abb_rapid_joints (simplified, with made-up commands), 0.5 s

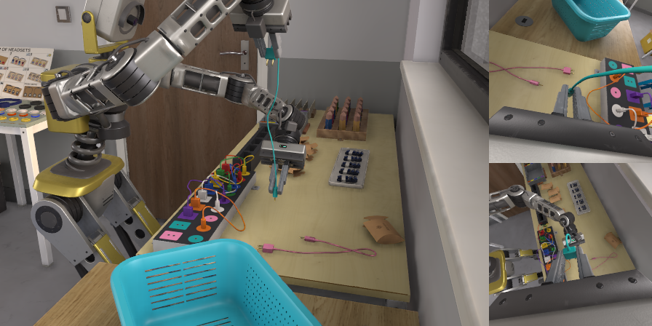R joints 106 34 -59 63 -66 103 -36, 509 -151 1197, 10 62 -78, 99 -15 1, 22. L joints 78 12 -87 64 -62 52 -54, 521 -107 861, -5 -75 -66, -100 3 4, 11. Torso joints 333. Base. Camera 699 -1176 1320, -22 91 -34, 97 23 0
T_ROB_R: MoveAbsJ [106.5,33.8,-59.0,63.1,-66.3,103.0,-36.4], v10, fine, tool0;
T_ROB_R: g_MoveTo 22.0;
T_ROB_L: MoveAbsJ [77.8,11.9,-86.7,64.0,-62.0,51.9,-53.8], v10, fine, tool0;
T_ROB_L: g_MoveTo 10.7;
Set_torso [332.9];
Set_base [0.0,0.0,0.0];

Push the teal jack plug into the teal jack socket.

T_ROB_R: MoveAbsJ [102.1,53.0,-56.2,87.9,-60.8,108.6,-31.7], v300, fine, tool0;
T_ROB_R: g_MoveTo 0.0;
T_ROB_L: MoveAbsJ [87.8,5.1,-97.5,82.1,-72.0,36.6,-24.5], v300, fine, tool0;
T_ROB_L: g_MoveTo 0.0;
Set_base [-0.1,-0.1,0.0];
